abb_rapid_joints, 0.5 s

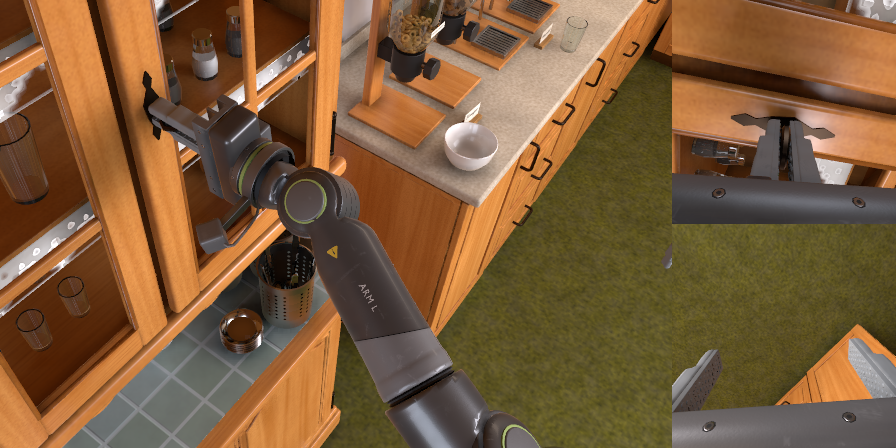R joints 48 11 67 13 -114 8, 640 -235 959, 0 0 -100, 0 100 0, 110. L joints 4 126 63 69 -29 -35, 488 784 1585, 71 71 0, -8 8 99, 7. Torso joints 777. Camera -97 720 2092, 62 -14 -77, -16 -99 5
T_ROB_R: MoveAbsJ [48.4,11.1,67.0,13.3,-114.2,8.0], vmax, fine, tool0;
T_ROB_R: g_MoveTo 110.0;
T_ROB_L: MoveAbsJ [3.9,125.6,62.8,68.7,-29.2,-35.1], vmax, fine, tool0;
T_ROB_L: g_MoveTo 6.7;
Set_torso [776.9];

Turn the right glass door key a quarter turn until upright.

T_ROB_R: MoveAbsJ [48.5,11.0,66.8,13.1,-114.1,8.0], vmax, fine, tool0;
T_ROB_L: MoveAbsJ [2.2,126.4,61.7,70.4,-28.2,22.3], vmax, fine, tool0;
T_ROB_L: g_MoveTo 0.0;
